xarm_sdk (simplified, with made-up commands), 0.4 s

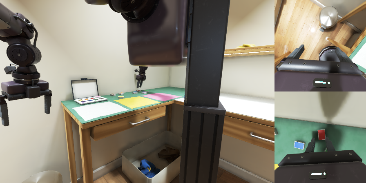R 457 -682 858, 25 -5 -97, -21 -98 0, 35. L 434 278 872, 18 0 -98, 0 -100 0, 110. Base. Camera -93 490 1031, 43 -89 -17, -90 -44 0
right.set_servo_cartesian([456.6, -682.4, 858.4, -180.0, -14.9, -12.1])
right.set_gripper_position(272)
left.set_servo_cartesian([434.2, 278.2, 872.3, -179.9, -10.1, -0.1])
left.set_gripper_position(850)
base.move(0.0, 0.0, 0.0)

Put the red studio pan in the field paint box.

right.set_servo_cartesian([456.9, -687.6, 856.2, -180.2, -15.0, -12.2])
left.set_servo_cartesian([433.8, 278.5, 872.3, -179.9, -10.1, -0.1])
base.move(0.1, 0.0, 0.0)
